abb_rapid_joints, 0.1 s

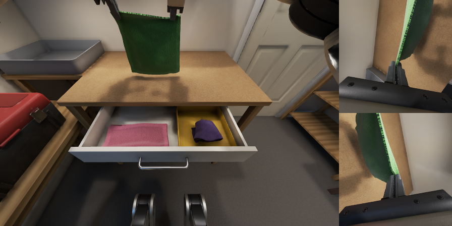R joints 115 3 -91 49 -102 73 -42, 663 -12 366, 70 6 -71, 71 -2 70, 3. L joints 112 20 -80 47 78 -86 -63, 665 192 367, 56 0 -83, -83 -1 -56, 4. Torso joints 222. Base. Head 0 47. Camera 120 0 423, 68 0 -73, 0 -100 0
T_ROB_R: MoveAbsJ [114.6,3.1,-90.8,49.0,-101.6,73.0,-42.0], vmax, fine, tool0;
T_ROB_R: g_MoveTo 2.8;
T_ROB_L: MoveAbsJ [111.5,19.7,-80.4,47.1,77.6,-85.9,-62.7], vmax, fine, tool0;
T_ROB_L: g_MoveTo 3.8;
Set_torso [221.8];
Set_base [0.0,0.0,0.0];
Set_head [0.0,47.0];

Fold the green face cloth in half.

T_ROB_R: MoveAbsJ [114.6,3.2,-90.8,49.1,-101.7,73.0,-41.9], vmax, fine, tool0;
T_ROB_R: g_MoveTo 0.2;
T_ROB_L: MoveAbsJ [111.5,19.7,-80.4,47.2,77.6,-85.9,-62.6], vmax, fine, tool0;
T_ROB_L: g_MoveTo 5.7;
Set_base [0.1,0.0,0.0];
